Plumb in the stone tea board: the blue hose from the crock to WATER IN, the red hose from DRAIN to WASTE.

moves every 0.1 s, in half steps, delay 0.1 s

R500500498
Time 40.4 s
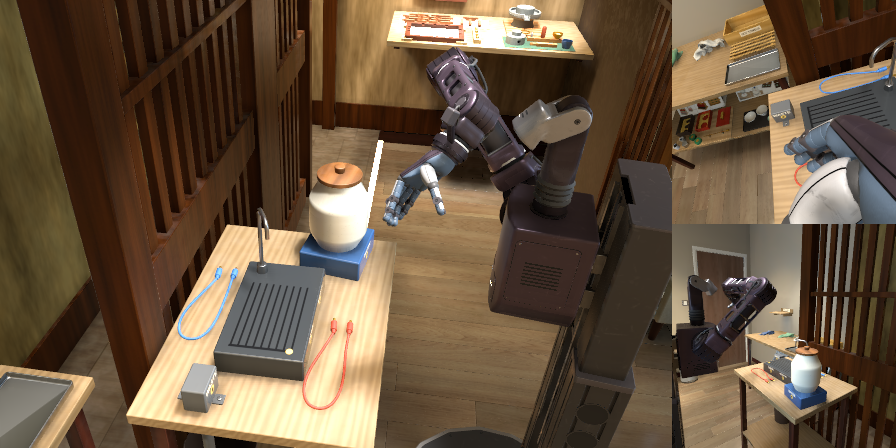C535 R535638458491556418419544539081t513490603i518589604m503590605r489590602l476588586e562611551

hold
Ri501500500r500491501l500498501
Rm501500500r500464495l502480506
Ri502500500m502500500r502446473l505455497
Rr502455456l506448474
Rl504465460
hold
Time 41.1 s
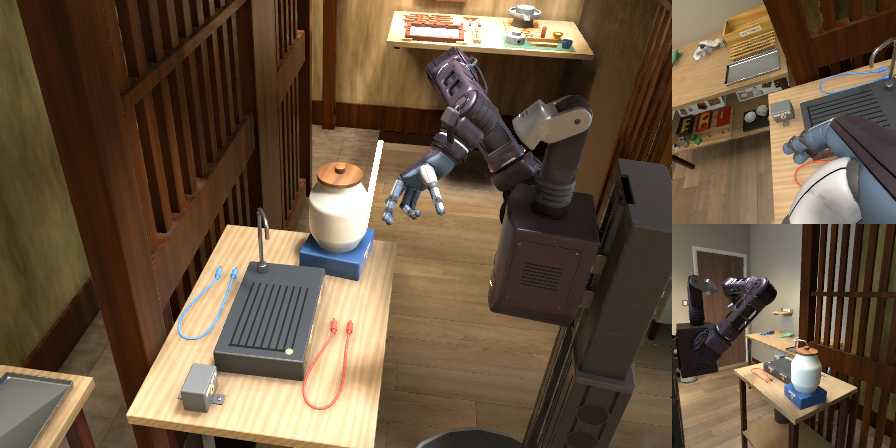C535 R535638458490556418419544539081t513490603i520589604m505590605r491534570l481537576e562611551

Rl500499486
Rr500500498l501500498
R502494498r500501497l500500498
R502480498r500501497l501500498e500482500
R502464498e500464500
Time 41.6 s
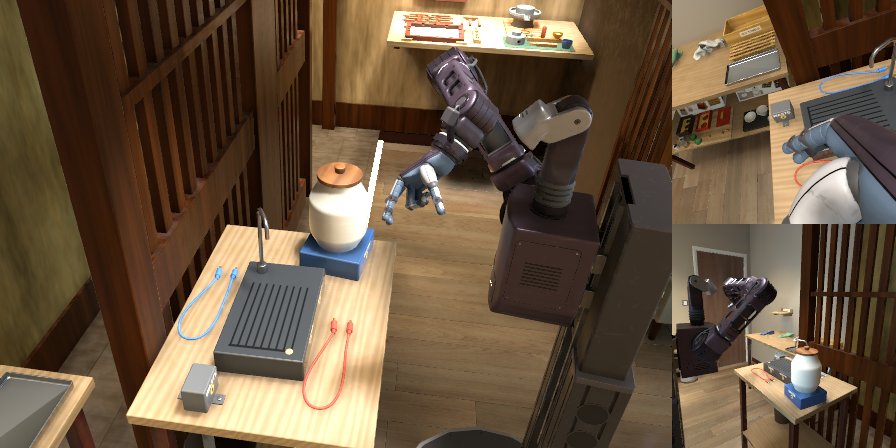C535 R536637458491556418419544539081t513489603i520589604m505590605r491534558l482532552e562610551

R499458496l500500499e498454500
R499466496r500500499e500460500
R500480498e500476500
hold
hold
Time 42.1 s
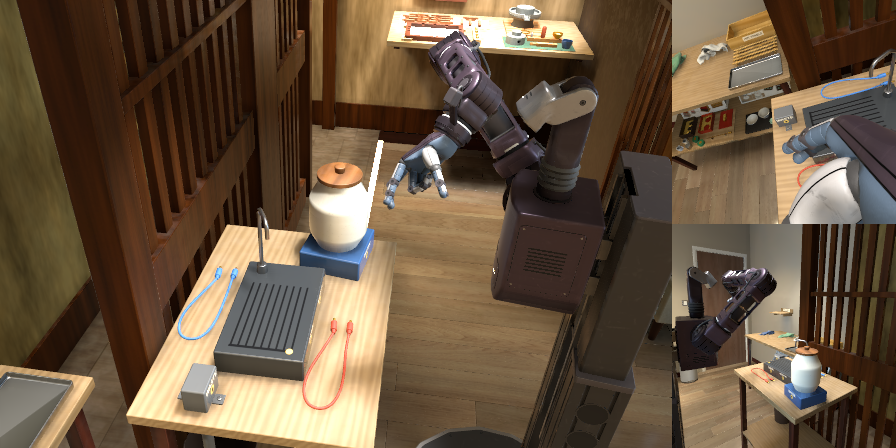C535 R535629458490556418419544540081t513489603i520589604m505590605r491534556l482532550e562603551

hold
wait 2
R500498498
R495494505498498498500
R485490517493498495500
R474484532489496494500
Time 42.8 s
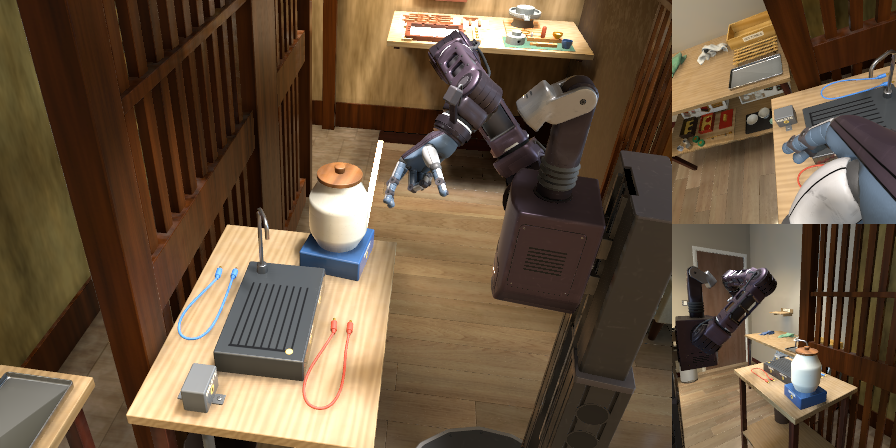C535 R535629459491556417419545538081t513489603i520589604m505590605r491534556l482532550e562604553

R463480549484494493500
R454478565480494492500
R444480585474494491500
R435486608470496492500e515584591
R429496629469500496500e530592594
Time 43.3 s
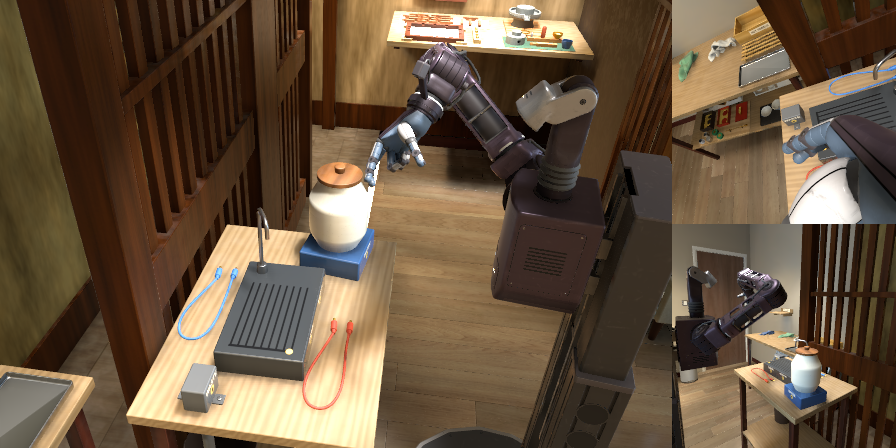C535 R524623475499541409421556526081t513489603i520589604m505590605r491534556l482532550e562620571

R425508651469504498500e544602593
R426526675468508503500e560610590
R435546696469514507500e583610585
R451566713475524509500
R474582724482530512500
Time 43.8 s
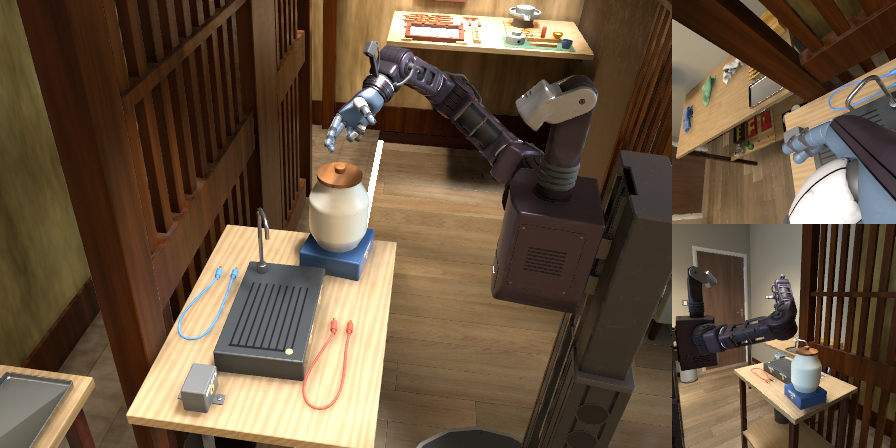C535 R506629518492514401422560515081t513489603i520589604m505590605r491534556l482532550e579647593

R499596729490536512500
R528604729501540512500
R556604727513544512500
R582594714524544507500
R603582699533542503500
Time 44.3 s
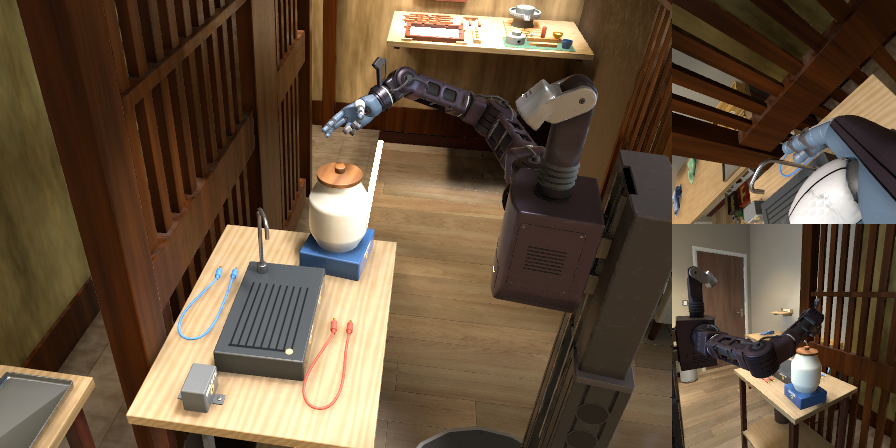C535 R510653577459509409424552540081t513489603i520589604m505590605r491534556l482532550e614658599

R617564678538540498500
R625544658544536495500e604452470
R625524635547530490500e587438465
R615504611547524488500e568430463
R600490587542520487500e550436465
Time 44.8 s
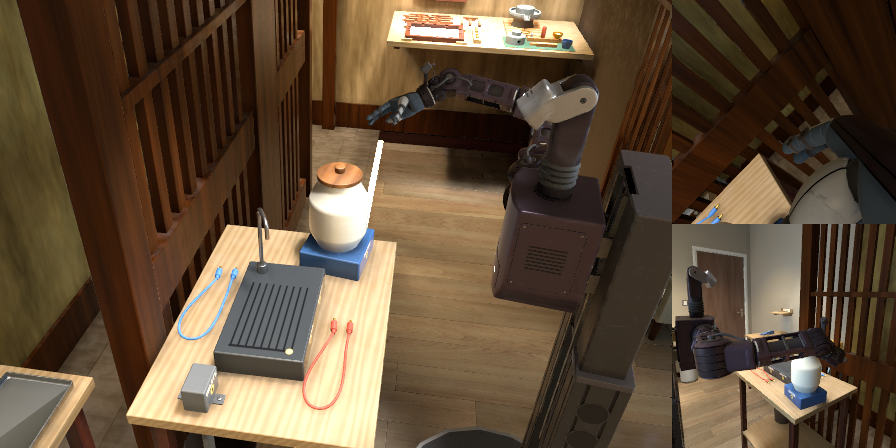C535 R539667619435539435444533576081t513489603i520589604m505590605r491534556l482532550e639646591

R586484570538516486500e536442468
R568482551532512487500e525454474
R548482535524508489500e514464481
R529486522515504493500e507476486
R512494510507502496500e501490496
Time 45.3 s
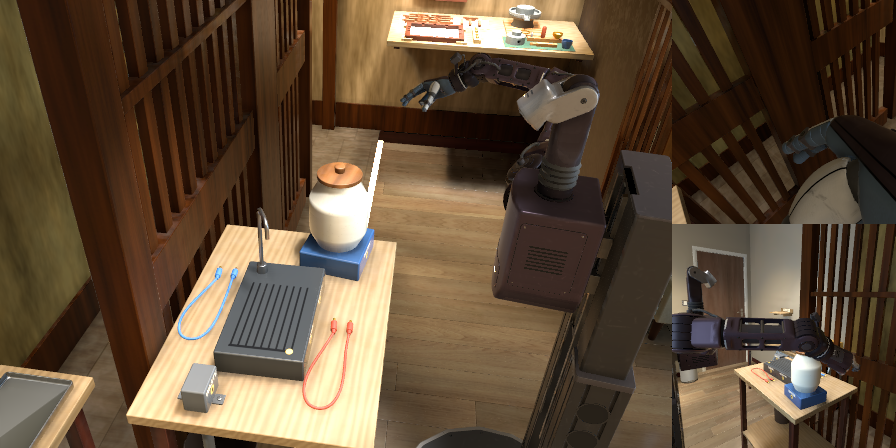C535 R558663635434561456455515588081t513489603i520589604m505590605r491534556l482532550e645635585

R502498500
hold
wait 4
R497500496
hold
R497498496
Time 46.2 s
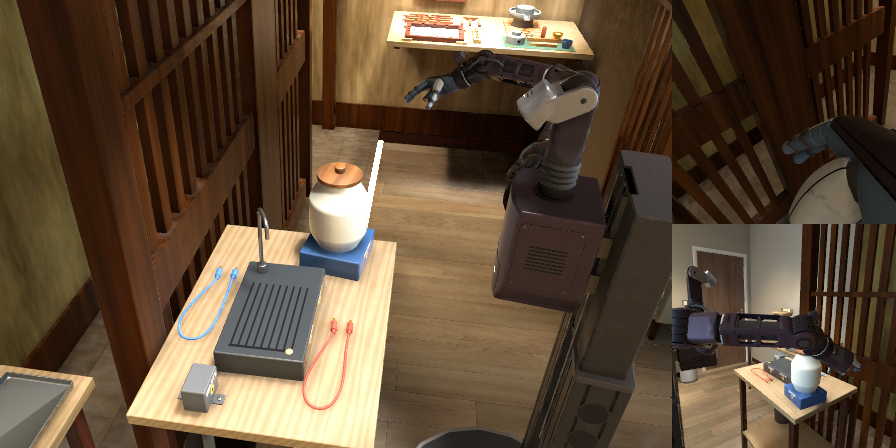C535 R559663635434562458456514589081t513489603i520589604m505590605r491534556l482532550e645634585

R497498496
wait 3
B499499504
B498496511
B496493519
B495490526
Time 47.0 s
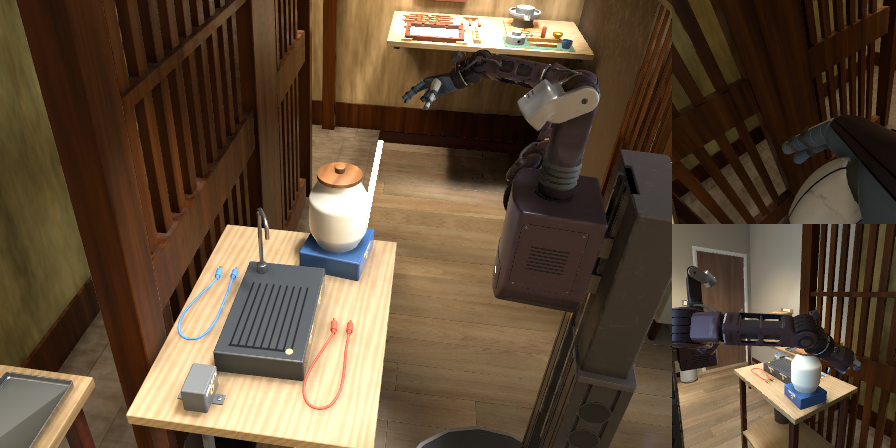C535 R555663634435562456454514588081t513489603i520589604m505590605r491534556l482532550e643634587

B494488532
B493485539
B492482546
B490480553
B489478559
